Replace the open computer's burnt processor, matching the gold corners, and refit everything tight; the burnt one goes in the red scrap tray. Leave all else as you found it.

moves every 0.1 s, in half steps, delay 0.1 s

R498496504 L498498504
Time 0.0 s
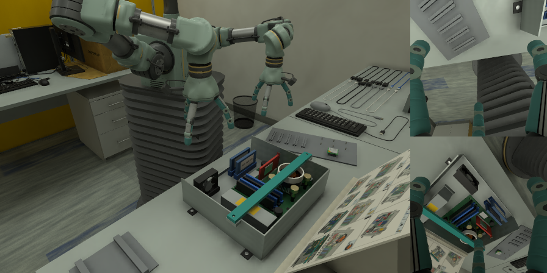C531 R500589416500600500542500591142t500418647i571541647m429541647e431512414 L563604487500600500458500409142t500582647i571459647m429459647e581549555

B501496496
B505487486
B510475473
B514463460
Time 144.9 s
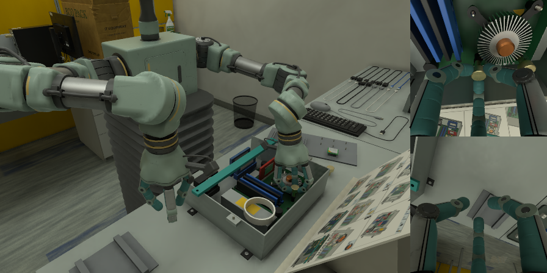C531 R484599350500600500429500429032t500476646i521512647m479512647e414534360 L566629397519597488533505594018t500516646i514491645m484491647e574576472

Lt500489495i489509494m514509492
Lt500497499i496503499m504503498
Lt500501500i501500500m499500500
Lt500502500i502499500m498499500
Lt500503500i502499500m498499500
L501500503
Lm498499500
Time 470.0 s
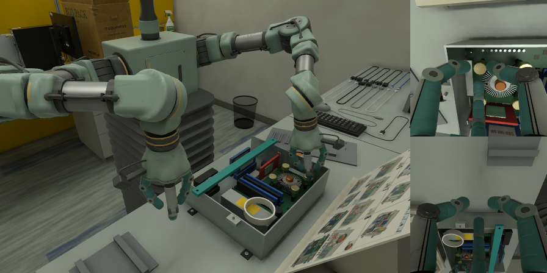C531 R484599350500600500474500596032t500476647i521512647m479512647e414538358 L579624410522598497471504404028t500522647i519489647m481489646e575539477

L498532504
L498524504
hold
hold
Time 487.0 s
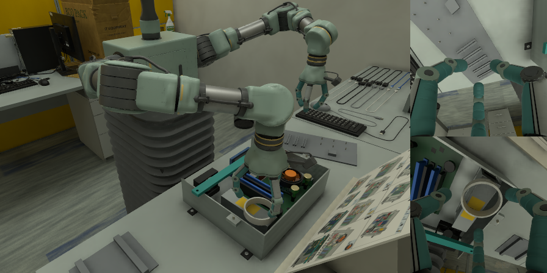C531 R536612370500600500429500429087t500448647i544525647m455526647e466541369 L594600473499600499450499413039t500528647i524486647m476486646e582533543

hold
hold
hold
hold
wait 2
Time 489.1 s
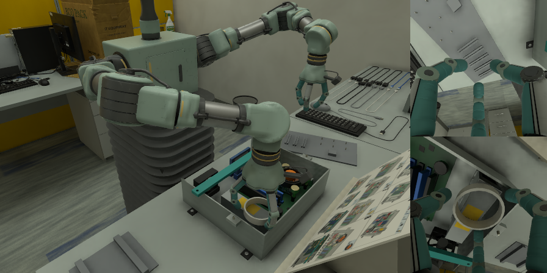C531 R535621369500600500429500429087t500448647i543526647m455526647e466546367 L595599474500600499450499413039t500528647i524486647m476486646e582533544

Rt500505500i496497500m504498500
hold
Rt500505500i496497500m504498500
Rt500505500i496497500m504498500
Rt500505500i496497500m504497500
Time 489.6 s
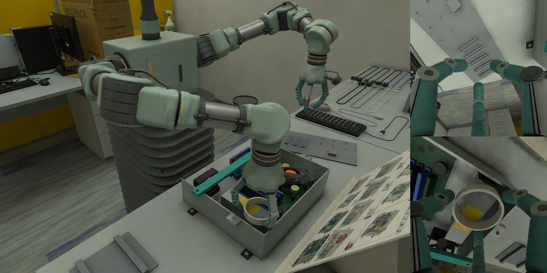C531 R535621369500600500429500429077t500453647i540523647m459524647e466546367 L595599474500600499450499413039t500528647i524486647m476486646e582533544

Rt500505500i496498500m504497500
Rt500503499i496498499m504498499
Rt500509498i488493497m512493497
Rt500516496i480488494m520489494
Rt500518495i478487493m522487493
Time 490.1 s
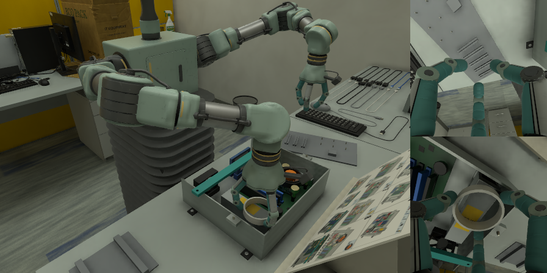C531 R535621369500600500429500429070t500457647i537521646m462522646e466546367 L595599474500600499450499413039t500528647i524486647m476486646e582533544

Rt500518496m521488494
Rt500517496
Rm521487494
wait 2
R497496501
R496480503
R501462507501504498500
R518460528501516498500
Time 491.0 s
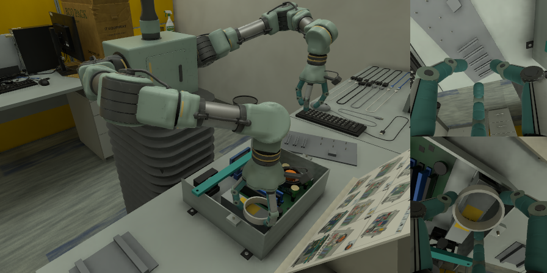C531 R535621369500600500429500429069t500458646i536521646m463522646e466546367 L595599474500600499450499413039t500528647i524486647m476486646e582533544

R533470551500528500500
R549484570500538500500
R554492577500542500500
R557496580500544500500
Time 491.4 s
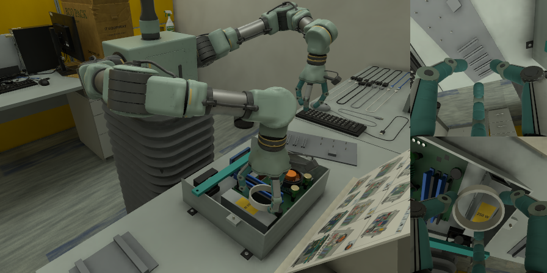C531 R539615374500600500422500437069t500458646i536521646m463522646e470543371 L594599474500600499450499413039t500528647i524486647m476486646e582533544

R554498581500542500500
R554498581500542500500
R554498581501544498500
R557498580499544497500
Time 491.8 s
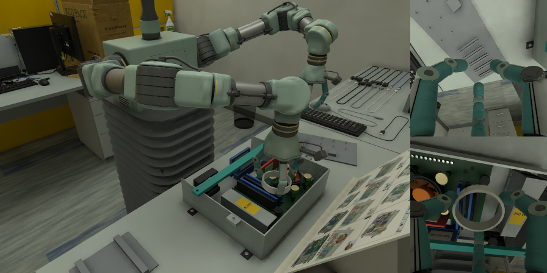C531 R550615390500600500408500462069t500458646i536521646m463522646e481544379 L595599474500600499450499413039t500528647i524486647m476486646e582533544

R555498579499544497500
R553498576500540500500
R547500569500536500500
R533510551500528500500
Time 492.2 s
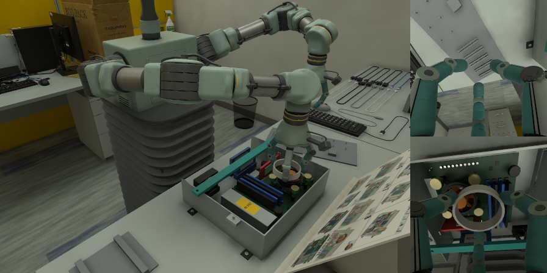C531 R561615403500600500401500487069t500458646i536521646m463522646e492546390 L595599474500600499450499413039t500528647i524486647m476486646e582533544

R519520531501518498500
R507520514
hold
hold
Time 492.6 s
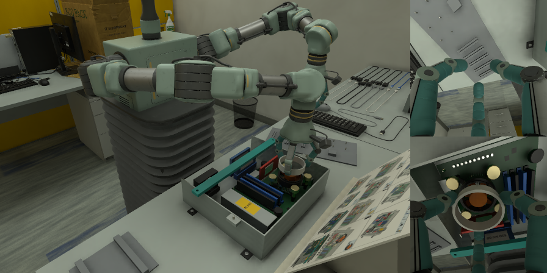C531 R566618410500600500400500501069t500458646i536521646m463522646e497549396 L595599474500600499450499413039t500528647i524486647m476486646e582533543

Ri478488493m520486494
hold
R496498500
R496508498497500501500
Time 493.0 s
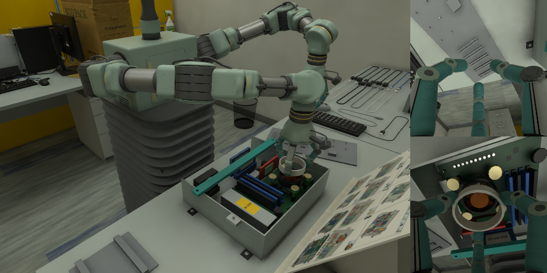C531 R566618410501600500400501501069t500458646i536521646m462522646e497549396 L595599474500600499450499413039t500528647i524486647m476486646e582533543

R495518497
R495524497
R496524498
R496522498
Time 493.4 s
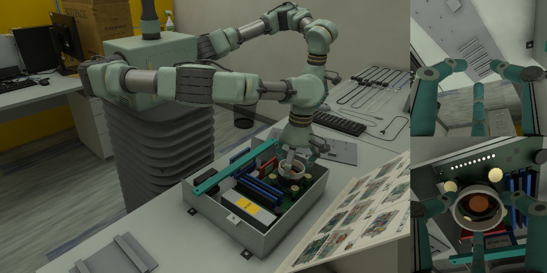C531 R566622410500600499400500500069t500458646i536521646m462522646e497551396 L595599474500600499450499413039t500528647i524486647m476486646e582533543

R496520500
R496514500
hold
hold
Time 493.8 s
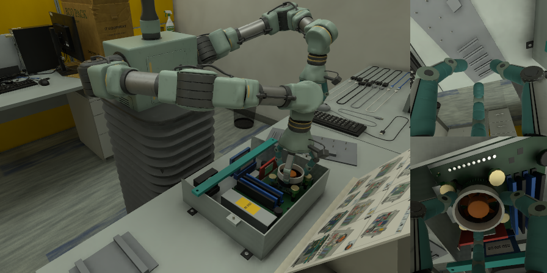C531 R566625410500600499400500501069t500458646i536521646m462522646e497553396 L595599474500600499450499413039t500528647i524486647m476486646e582533543

Rt500513498i484491496m516490497
Rt500504499i494497499m506497499
Rt500499500i501500500m499500500
Rt500498500i502501500m498501500
Rt500497500i503502500m498501500
Rt500496500i503502500m497502500
Rt500495500i505503500m496503500
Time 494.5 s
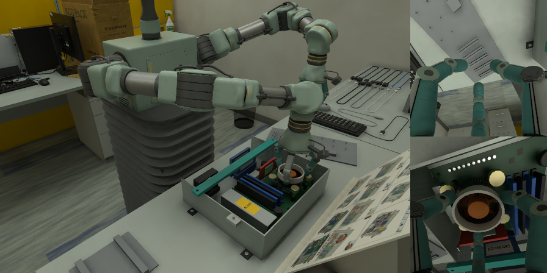C531 R566626410500600499400500501075t500454646i538522646m459523646e497553396 L595599474500600499450499413039t500528647i524486647m476486646e582533543

Rm497502500
hold
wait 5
R496492500
R497478501
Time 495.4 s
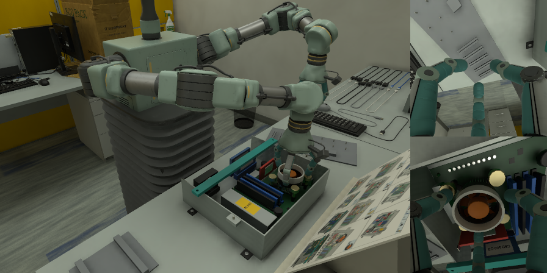C531 R566626410500600499400500501083t500450646i543525646m457525646e497553396 L595599474500600499450499413039t500528647i524486647m476486646e582533543

R493458501500502500500
R475440506502512501500
R449432509503526504500
R418448514505544504500 L496496500
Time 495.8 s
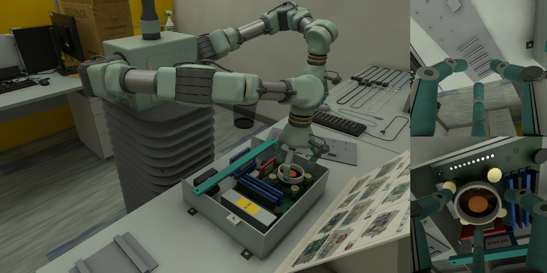C531 R565620410500600499400500503083t500450646i543525646m457525646e496550396 L595599474500600499450499413039t500528647i524486647m476486646e582533543

R392470517506558507500
R378490520505566509500
R375494521505568509500
R380496520505566509500
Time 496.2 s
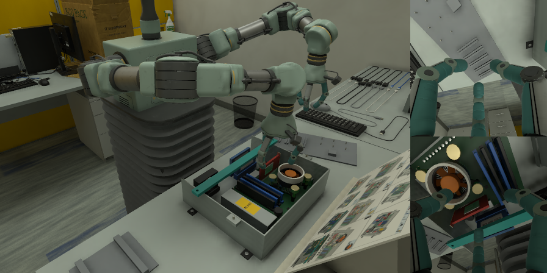C531 R549614413497600502405497532083t500450646i543525646m456525646e486543384 L594599474500600499450499413039t500528647i524486647m476486646e582533543

R389496520505562509500
R411498515503550508500
R435498511503536508500
R463498507502520505500
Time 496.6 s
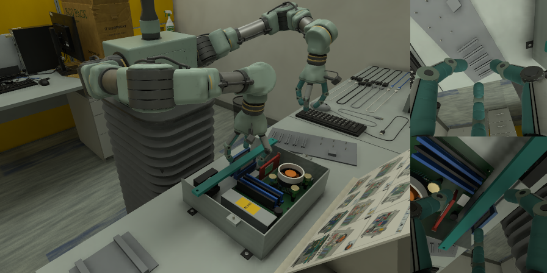C531 R530613416494600506424492564083t500450646i543525646m457525646e475544374 L595599474500600499450499413039t500528647i524486647m476486646e582533544

R482498505
hold
hold
hold
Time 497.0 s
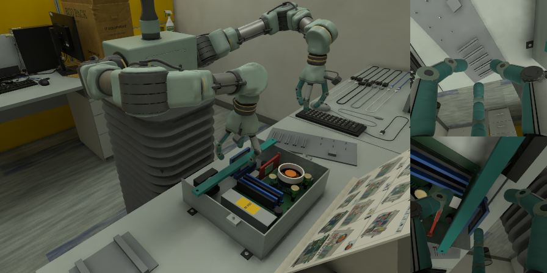C531 R526613417492599507430489571083t500450646i543525646m456525646e473544373 L595599474500600499450499413039t500528647i524486647m476486646e582533544

R496514498t500503500i496497500m504498500
R497528496t500513499i484491498m516491498
R497538496t500505500i494496500m506497500
R498534499t500499501i502501501m499501501
R497522501t500495501m493504501
